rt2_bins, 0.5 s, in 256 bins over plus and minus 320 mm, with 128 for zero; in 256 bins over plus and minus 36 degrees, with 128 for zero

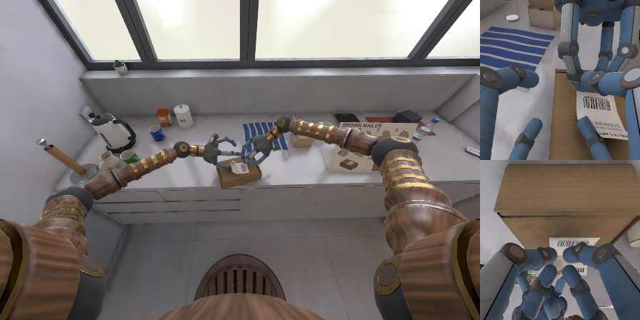R 679 -35 111, -20 65 -74, -83 29 48, 18, tips 0 -19 179, 19 0 179, 0 18 179, -18 -1 179. L 708 39 127, 28 -85 -44, -55 -52 65, 84, tips 0 52 179, 52 0 179, 0 -52 179, -51 0 179. Base. Head 0 52. Camera 114 0 828, 62 0 -79, 0 -100 0

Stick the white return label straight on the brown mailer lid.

0 128 128 128 128 128 128 232 128 128 128 128 128 128 128 128 128 128 128 128 126 128 128 128 128 128 145 128 128 128 128 128 128 128 128 128 128 128 128 128 128 128 128 128
